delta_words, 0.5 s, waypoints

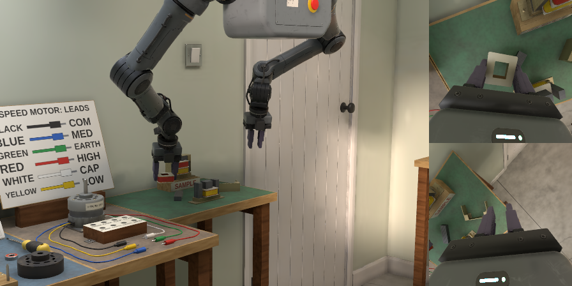R 149 339 2292, -7 94 33, 98 0 20, 26. L -172 425 2124, -10 93 34, 96 1 28, 56. Base. Camera 507, 0 14 99, 100 0 0

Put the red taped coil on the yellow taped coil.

R right 0 L right 83 up 38 near 12 cw 35 close 10 B500500500
